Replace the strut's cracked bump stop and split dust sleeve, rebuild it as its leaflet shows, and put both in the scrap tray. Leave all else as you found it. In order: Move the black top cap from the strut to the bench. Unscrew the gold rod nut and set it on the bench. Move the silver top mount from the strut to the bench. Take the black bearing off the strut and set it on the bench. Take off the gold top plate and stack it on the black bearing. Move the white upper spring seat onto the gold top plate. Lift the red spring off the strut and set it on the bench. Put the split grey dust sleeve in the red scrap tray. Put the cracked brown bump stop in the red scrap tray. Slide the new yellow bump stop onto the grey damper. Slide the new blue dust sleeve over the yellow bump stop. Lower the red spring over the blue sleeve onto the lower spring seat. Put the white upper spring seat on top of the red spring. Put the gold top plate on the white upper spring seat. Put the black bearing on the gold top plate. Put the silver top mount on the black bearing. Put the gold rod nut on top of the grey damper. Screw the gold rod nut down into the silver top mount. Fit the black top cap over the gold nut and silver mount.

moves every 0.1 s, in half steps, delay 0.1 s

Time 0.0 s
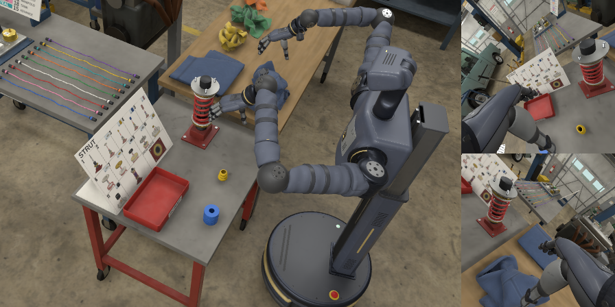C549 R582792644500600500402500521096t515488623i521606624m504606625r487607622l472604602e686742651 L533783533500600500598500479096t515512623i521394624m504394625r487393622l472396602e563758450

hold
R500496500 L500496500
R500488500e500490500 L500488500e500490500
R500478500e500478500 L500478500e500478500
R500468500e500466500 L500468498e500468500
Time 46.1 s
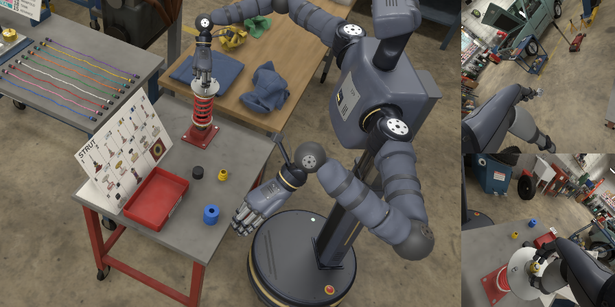C549 R511796597501600501495501400028t514525624i524569625m506568625r490540563l478539556e580725640 L544737403500600500587500550096t515512623i521394624m504394625r487393622l472396602e633718380

R502500500500584502500r500500502
R500500500500568502500r500500502l501500502e532476519 Le502498502
R500502498500560502500
R500500498500558502500l500500501
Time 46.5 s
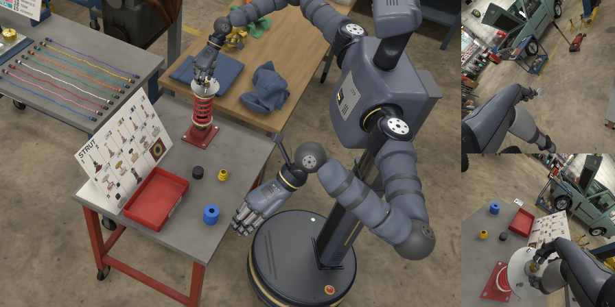C549 R511796597501600500436501424028t514525624i524569625m506568625r490540565l479539558e592720647 L544737403500600500587500550096t515512623i521394624m504394625r487393622l472396602e633717380

R502500498500556500500
R502498498500556500500e510506505
R500498500500556500500
R500500502500560500500
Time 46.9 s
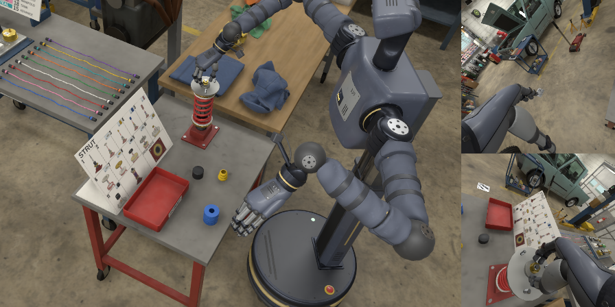C549 R511796597500600500410500457028t514525624i524569625m506568625r490540566l478539559e595718649 L544737403500600500587500550096t515512623i521394624m504394625r487393622l472396602e633718380

R498498500500568500500
R498500500500574500500
R498500500500584500500
R498500500500598500500
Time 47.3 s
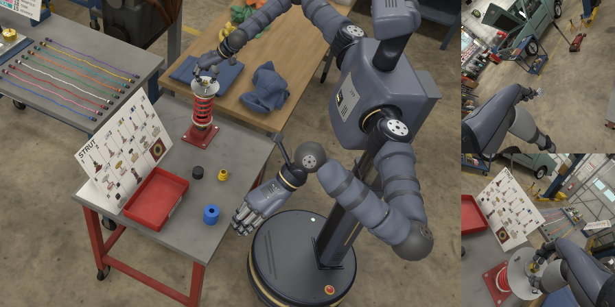C549 R511796597501600500400501505028t514525624i524569625m507568625r490540566l478539559e592720647 L544737403500600500587500550096t515512623i521394624m504394625r487393622l472396602e633718380

R498500500502606500500
R498502500502610500500
R500502498502610498500
R500500498500610498500e428510433
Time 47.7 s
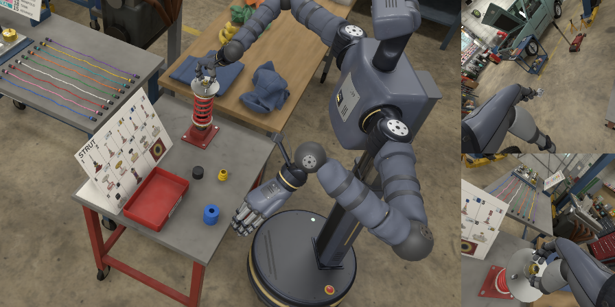C549 R511796597499600499432500573028t514525624i524569625m506568625r490540566l478539559e578722638 L544737403500600500587500550096t515512623i521394624m504394625r487393622l472396602e633718380

R502500498500610498500
R502500500500610498500
R502502500500610496500e458520442
R502502500500608498500e461496444
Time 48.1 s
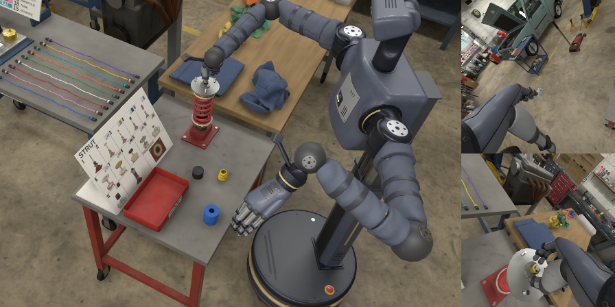C549 R511796597499600500508500600028t514525624i524569625m506568625r490540566l478539559e565726625 L544737403500600500587500550096t515512623i521394624m504394625r487393622l472396602e632719380

R500500498500590500500e466478452
R500500498500562500500e481478470
R500498498498542498500e482464474
R500498502498526500500e486458477 Le498500500
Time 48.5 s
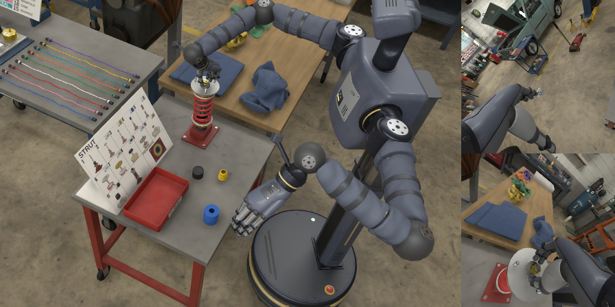C549 R511796597500600501567500574028t514525624i524569625m506568625r490540566l478539559e559724615 L544738403500600500587500550096t515512623i521394624m504394625r487393622l472396602e633718380

hold
hold
hold
Rt501505500i500495500m500495500
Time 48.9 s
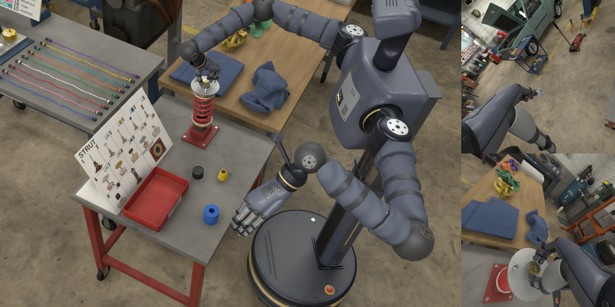C549 R511796597500600500576500566028t514525624i524569625m506568625r490540566l478539559e557719612 L544737403500600500587500550096t515512623i521394624m504394625r487393622l472396602e633718380

Ri500491500
R500500500500498500500i500496500m500495500
R500500498500494500500t500504500i500495500m500495500
R502500500500478500500m500496500
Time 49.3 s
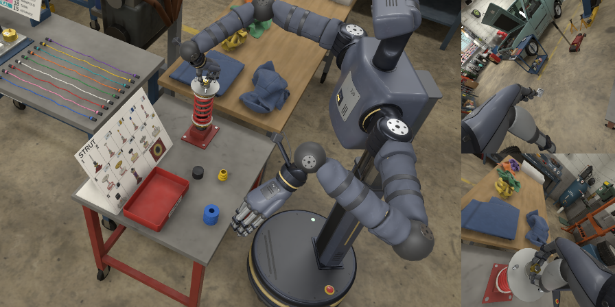C549 R511796597500600500575500566018t515530624i524562625m506563625r490540566l478539559e557719612 L544737403500600500587500550096t515512623i521394624m504394625r487393622l472396602e633718380

R502498500500454500500t500504500m500499500
R500498500500426500500t500503499m500498499e512474519
R500500500500404500500t500510497i499497499m500496498r500500498l501501498
R502500500500394500500t501515495i499494498m499492497r500500497
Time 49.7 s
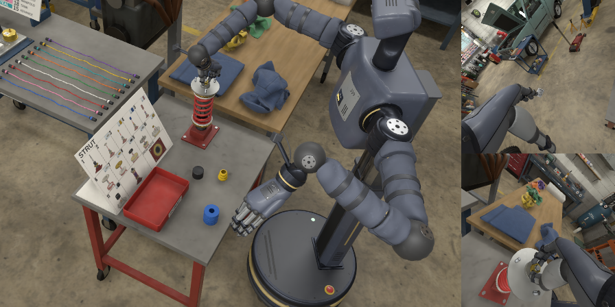C549 R511796597500600500540500592014t516531624i524560625m507562625r490540566l478539559e559716615 L544737403500600500587500550096t515512623i521394624m504394625r487393622l472396602e633718380

R504500500500392500500t500516495i499494498m499492497l501501497
R504500502500390500500t499516495i499493498m499491497r500500497e552496567
R502500502500390500500m500492497r500500497l500500498e565510577
R502500504500392502500t497515495l500500498
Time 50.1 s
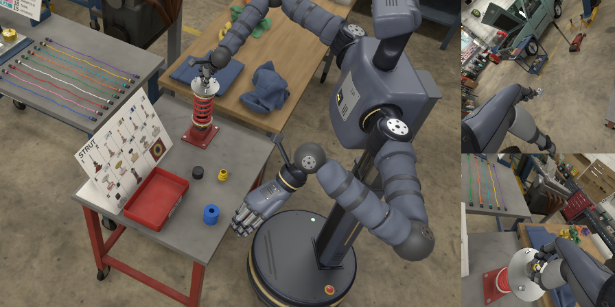C549 R511796596501600500460500592011t518533624i523558625m506560625r490540562l479540556e567712626 L544738402500600500587500550096t515512623i521394624m504394625r487393622l472396602e633717380

R504500502498392500500r500500497l500500498e585518579
R502500504498392500500
R502500504500394502500r500501497l500501498
R502500504500404502500
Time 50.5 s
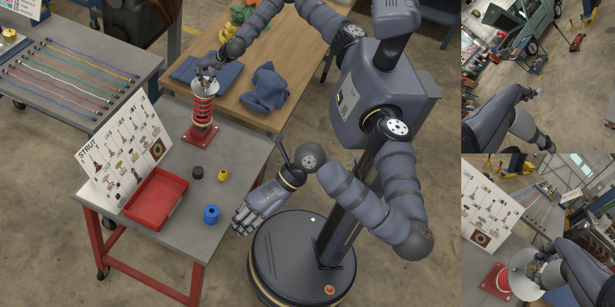C549 R511796596501600500406501534011t517533624i523558625m506560625r490540559l479540554e583716642 L544737403500600500587500550096t515512623i521394624m504394625r487393622l472396602e633718380

R501500506498418500500t496516495l500501498
R501502506498426500500r499501498l500501498
R499502506498436500500e512490505
R499502506498446500500
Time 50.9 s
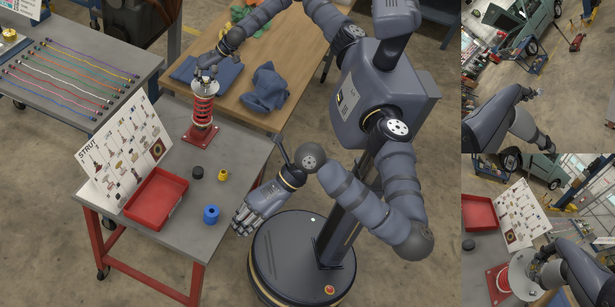C549 R511796596501600500404501473011t516533624i523558625m506561625r490542557l478541551e593716648 L544737403500600500587500550096t515512623i521394624m504394625r487393622l472396602e633718380

R497502508500450500500t497514495i499495498m500492497r500502499
R497502508500450500500t497513495i499496498m500493497e502520502
R497502508500446500500t497512496e500536502
R497502508498440500500t497513495e490532497
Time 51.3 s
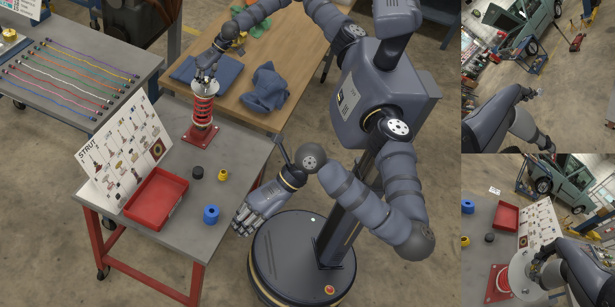C549 R512796596500600501421501438011t516533624i523558625m507561625r490543556l478542551e593716648 L544738402500600500587500550096t515512623i521394624m504394625r487393622l472396602e633717380

R495500506498438498500t497515495i499495498m499492497
R495500506500430498500i499494498m499491497
R495500506500414500500
R496500504498402500500
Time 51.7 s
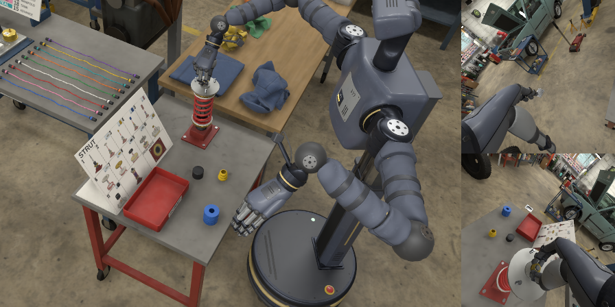C549 R512796597500600501462501407011t516534624i523559625m506561625r490543556l478542551e589722646 L544737403500600500587500550096t515512623i521394624m504394625r487393622l472396602e633718380

R494502503498394498500e420514438
R494502501500392498500
R494502501500392498500
R496500500500390498500e424510414
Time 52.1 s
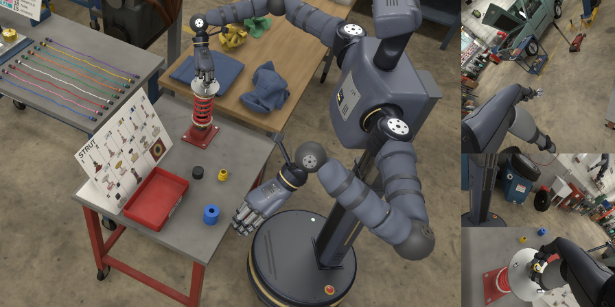C549 R512796597499600500540500408011t516534624i524558625m506561625r490543556l478542551e574725634 L544737403500600500587500550096t515512623i521394624m504394625r487393622l472396602e633717380

R496500500502390500500
R496500498502392500500e447498426
R498500498502392498500
R498500498502398498500e470488453
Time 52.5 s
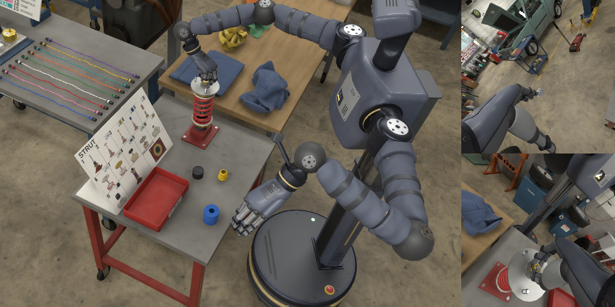C549 R511796597499600500594501466011t516533624i523558625m506561625r490543556l478542551e561726618 L544737403500600500587500550096t515512623i521394624m504394625r487393622l472396602e633718380

R498500498502420498500
R500500496500446500500
R500500496500474500500
hold
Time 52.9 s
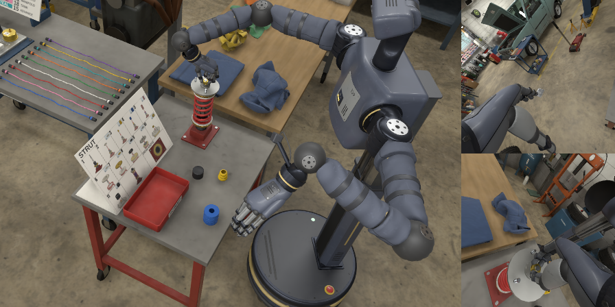C549 R511796597500600500598500518011t515533624i523558625m506561625r490543556l478542551e557724612 L544737403500600500587500550096t515512623i521394624m504394625r487393622l472396602e633718380

hold
hold
R500500498500524500500t498509497i500497499m500495498
R502500498500550500500t500502500i500499500m500499500
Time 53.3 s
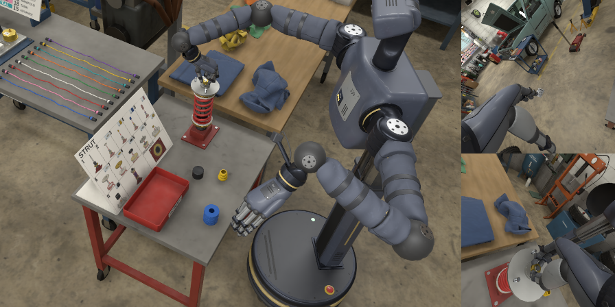C549 R511796597500600500598500517011t515533624i523558625m506561625r490543556l478542551e557724612 L544737403500600500587500550096t515512623i521394624m504394625r487393622l472396602e633718380

R502502496500578500500t501499500i500501500m500501500e510510517
R500500498500598502500t501498500i500503500m500502500
R500500500500606502500t501497500i500504500m500504500e531506553
R500500500498608500500t500494500i500507500m500506500r500499501l500499501
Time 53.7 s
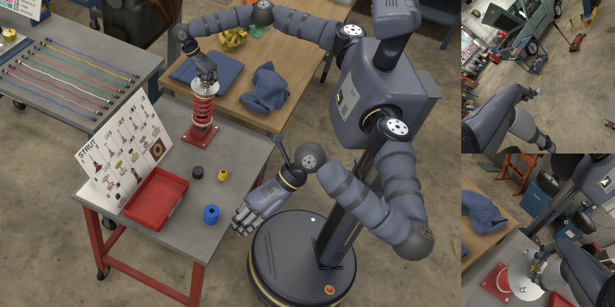C549 R511796597500600501590501457016t515531624i524560625m506564626r490543556l478542551e559726616 L544737403500600500587500550096t515512623i521394624m504394625r487393622l472396602e633718380

R500500500498610500500i499508500m500505499r500499502e557494576
R500500502500610500500r500498506l501498505
R502498502500608502500m500501500r500499504l501499504
R502498500500608502500r500498507l501498504
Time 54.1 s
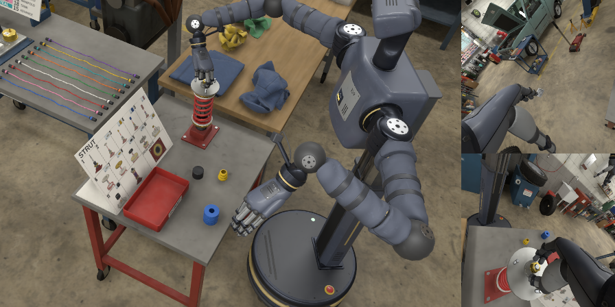C549 R511796597501600501529501404028t515526624i523568625m506569625r490541559l478540554e571726631 L544737403500600500587500550096t515512623i521394624m504394625r487393622l472396602e633717380

R502498500500608502500i501500500m500499500r500499505l501498503e582482564
R500498500500604502500l500499503
R500500500498586502500r500500502l500500502e553476535
R500500500498570502500
